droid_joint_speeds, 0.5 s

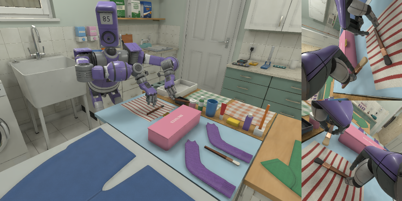R joints 129 16 -92 99 56 -75 74, 568 75 57, 3 2 -100, 97 25 4, 14, tips 15 26 125, 16 66 126, 7 44 65, -10 41 59. L joints 108 60 -64 113 59 -60 -7, 608 216 86, 43 27 -86, -62 78 -6, 1, tips 13 -36 124, 16 -60 125, 7 -44 65, -10 -42 58. Torso joints 272. Base. Camera 1348 -424 542, -76 48 -45, 52 85 3

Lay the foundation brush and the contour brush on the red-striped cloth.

[0.04, 0.69, 0.04, 0.38, 0.12, 0.15, -0.30, 0.82, 0.000, 0.000, 0.000, 0.000, 0.000, 0.000, 0.000, 0.000, 0.014, 0.000, 0.000, 0.007, 0.02, -0.38, -0.10, 0.24, -0.65, -0.83, 1.04, 1.00, 0.003, -0.005, -0.004, 0.002, 0.006, -0.003, 0.000, -0.003, -0.003, 0.000, -0.002, -0.002, 0.003, 0.000, 0.000, 0.000]
